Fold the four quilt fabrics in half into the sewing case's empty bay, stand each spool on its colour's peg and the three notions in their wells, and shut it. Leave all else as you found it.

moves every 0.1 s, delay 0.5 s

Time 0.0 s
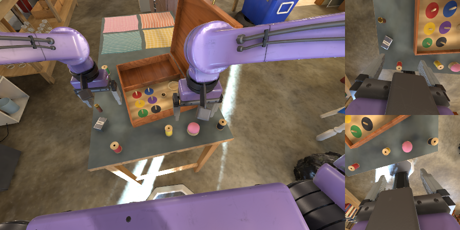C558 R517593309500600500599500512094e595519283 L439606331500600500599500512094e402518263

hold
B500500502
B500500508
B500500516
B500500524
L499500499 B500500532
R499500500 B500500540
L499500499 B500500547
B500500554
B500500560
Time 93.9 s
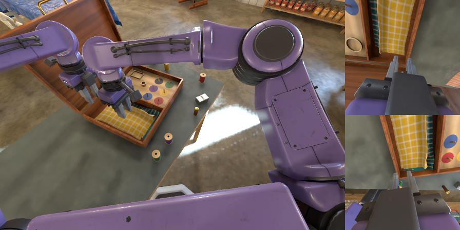C558 R459607321496600493544508589024e542541308 L425607338496600493456492411024e386541270

hold
hold
R500500500 B500500501
B500500507
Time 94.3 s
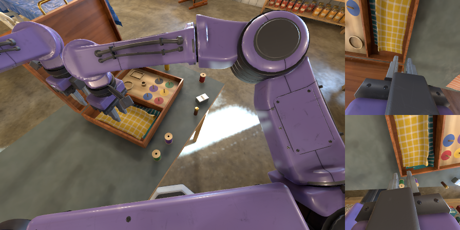C558 R456603316500600500545500590024e539536305 L423603332500600500456500410024e380542261

B500500515
B500500524
B500500531
L499500499 B500500539
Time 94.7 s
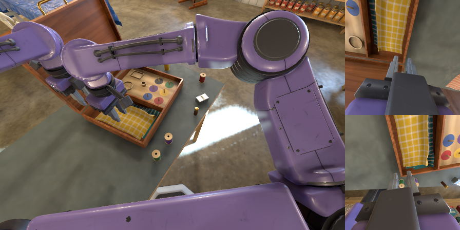C558 R456603316500600500545500590024e539536305 L423603332499600500456500410024e380542261

B500500546
B500500552
R499500499 L499499499 B500500558
B500500564
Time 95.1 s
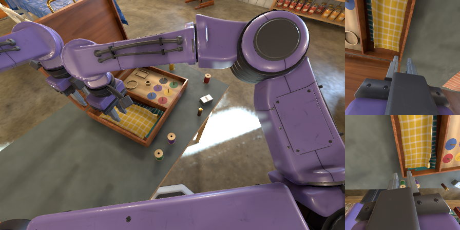C558 R456603316500600500545500590024e539536304 L423603332499600500456499410024e380542262

B500500570
L499500499500499500500 B500500575
B500500579
B500500582
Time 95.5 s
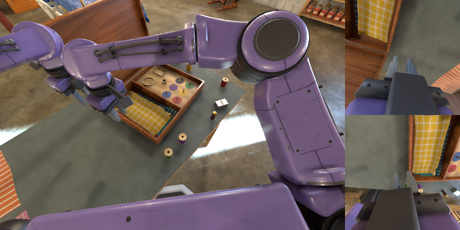C558 R456603316500600500545500590024e540536304 L423603332499600500456499410024e380542263

B500500584
R500500499500499500500 B500500586
B500500588
B500500588
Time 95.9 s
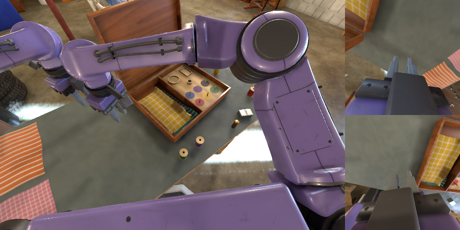C558 R456603315500600500545500590024e541536303 L422603332499600500456499410024e381542264

B500500588
R500499500 B500500587
B500500585
B500500582
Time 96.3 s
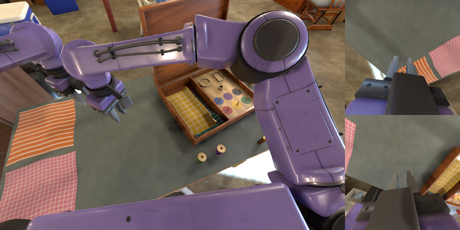C558 R456603315500600500544500590024e538536304 L422603332499600500456499410024e379542260

B500500579
R501500500 B500500575
B500500570
B500500565
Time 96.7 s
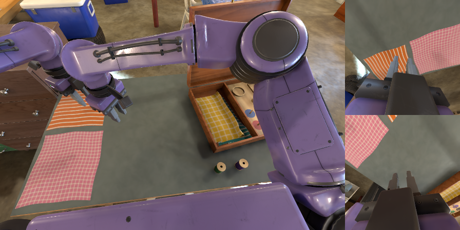C558 R456603315500600500544500590024e541536303 L422603332500600500456499410024e381542264

B500500559
L501500500 B500500553
B500500546
B500500539
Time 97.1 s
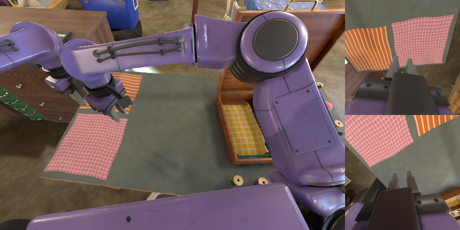C558 R456603315500600500544500590024e540536303 L422603332500600500456499410024e381542263

R501500500 B500500532
L502500501 B500500524
R502500501500501500500 B500500516
L502499501500501500500 B500500508
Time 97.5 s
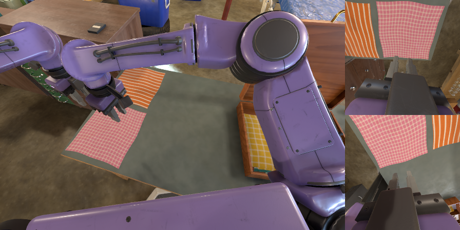C558 R456603315500600500544500590024e540536304 L422603332500600500456499410024e380542262

hold
hold
hold
L500500500
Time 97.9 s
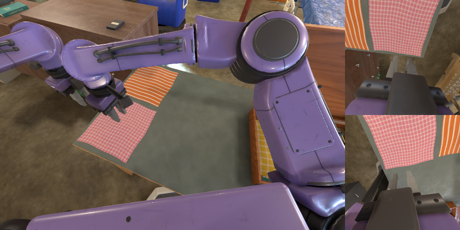C558 R456603316500600500544500590024e539536304 L423604332500600500456499410024e380542261

hold
hold
R501509502500500500526 L501509502500500500526
R502519505500499500500 L501519504500499500500
R502533508 L501533506
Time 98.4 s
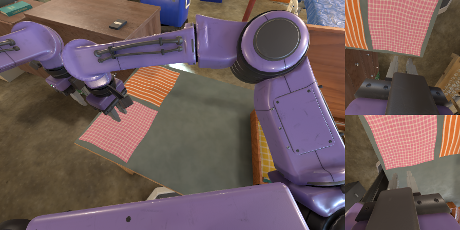C558 R456603316500600500545500590024e538536304 L423603332500600500456499410024e380542261

R503543510500498500500e499521511 L501543508500498500500
R503549512500498500500e499526512 L502549510500498500500
R504551512500497500500e499528512 L502551510
R504552512500497501500e498528511 L503552510501498500500
R504550512e498527510 L502550510501498500500
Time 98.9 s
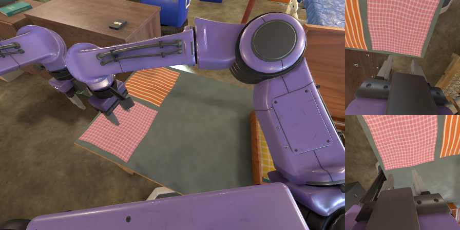C557 R456607317500600500544500590050e538537305 L423607333500600500456499410050e380543262

R503543510500498501500e498524508 L502543508501498500500
R503533508e498520506 L502533506
R502519505501499500500 L501519504
R501509502 L501509501
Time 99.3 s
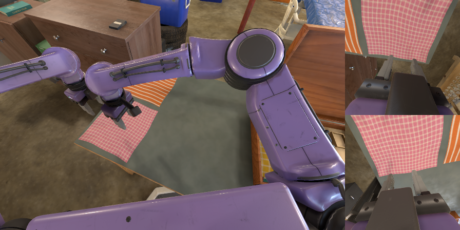C558 R458622320500600500542500591050e538544308 L424622336499600499458499409050e381547266

hold
hold
L500500500
hold
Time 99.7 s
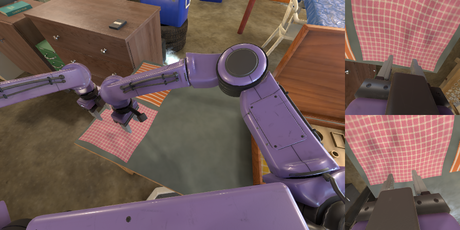C558 R459636323500600499540501592050e537553311 L424636338499600500460499409050e382552271

R500501500 L500501500500499499500
R500504500 L500504500
R500508500 L499508500
R499512499 L498512500
R499514499499500500500 L498514499
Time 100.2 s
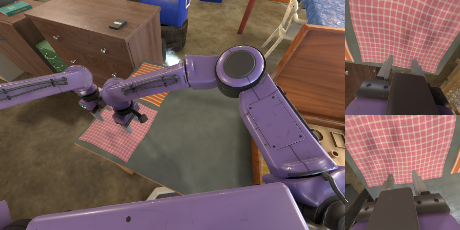C558 R459637324500600500540500592050e537554312 L424637339499600500460500408050e382553272

R498516499 L499516499
R499515499 L499515499
R499512499 L499512500
R499508499 L499508500
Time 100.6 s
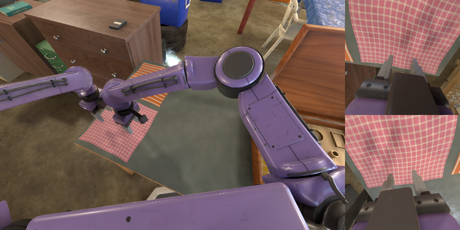C558 R459639324500600500540500592050e537554312 L424639339500600500461500408050e382553272

hold
R500502500
hold
hold
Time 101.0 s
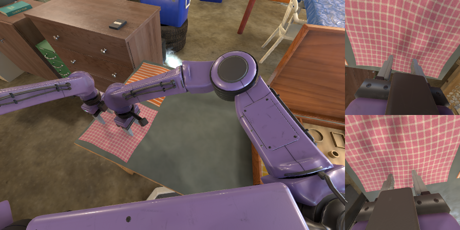C558 R458644324500600499540500592050e535557312 L424644338500600500460500408050e382555273

hold
hold
R500501500 L500501500
R500502500 L500502500
R500503500 L500503500
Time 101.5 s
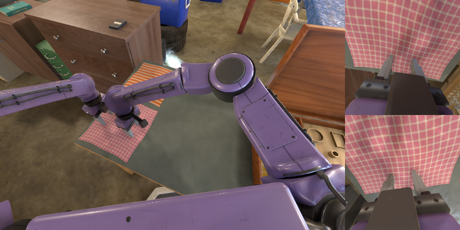C558 R458645323500600500540500592050e535558312 L423645338500600500460500408050e382556274

R500503500 L500504500
L500504500
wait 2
R500503500 L500503500
hold
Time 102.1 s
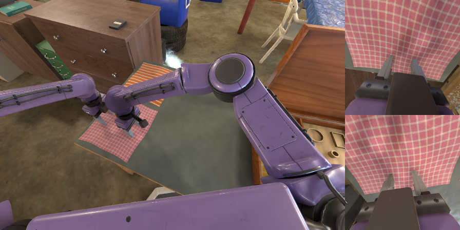C558 R458646324500600500540500592050e534558312 L423646339500600500460500408051e382556274

hold
R500503500500500500494 L500503500500500499494
hold
R500503500500500500494
L501503501500500500494
R501503501500500500494
L501503501500500500494
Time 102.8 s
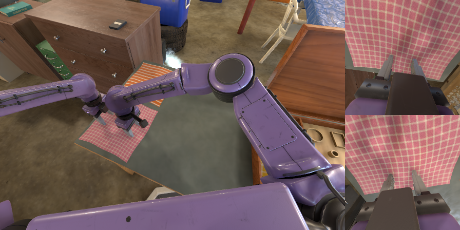C557 R458646324500600500540500592050e534558312 L423646339500600500460500408050e382556274

R501503501500500500494
L500503500500500499494
R500503501499500499494
L500503501500500500494
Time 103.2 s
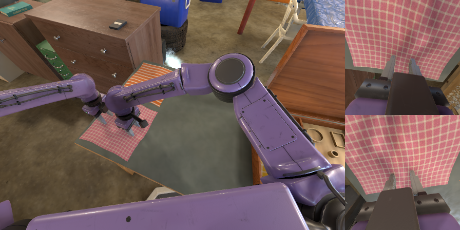C557 R458646324500600500540500592035e534558312 L423646339500600500461500408040e382556274

R500503500500500499494
R500503500500500500500 L500503501500500500494
R500503500500500500494
L500503500500500499494
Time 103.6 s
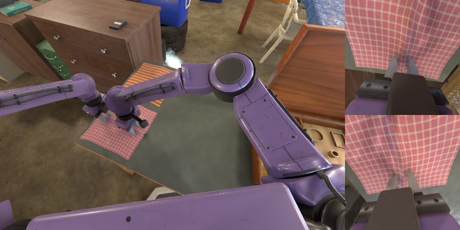C557 R458646324499600500540500592030e534558312 L423646339500600500461500408029e383556274

R501502501500500500495
L500504501500500500496
R501503501500500500497
L500503501500500500497
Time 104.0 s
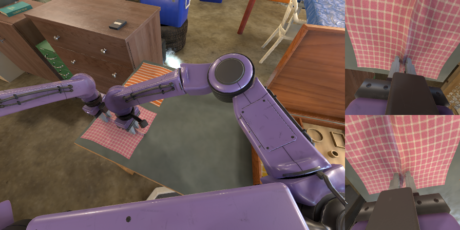C557 R457646324500600500540500592015e534558312 L423646339500600500461500408019e382556274

R500503500500500500497
L500504500500500500497
hold
hold
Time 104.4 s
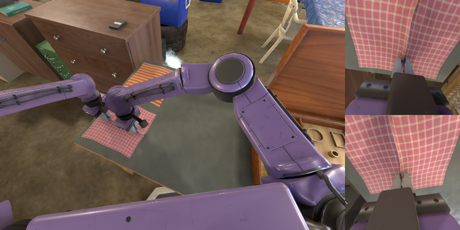C557 R458646324500600500540500592005e534558312 L423646339500600500461500408010e382556274

L500503500
R500503500499500499504
L500503500500500499504
L500504500
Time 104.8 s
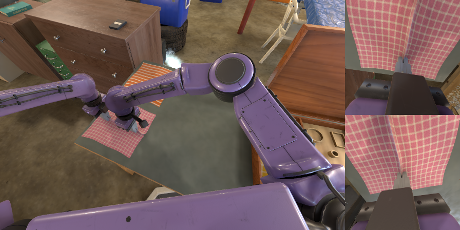C557 R458646324499600500540500592002e534558312 L423646339500600500461500408002e382556274

hold
hold
L500503500
L500503500499500500500
hold
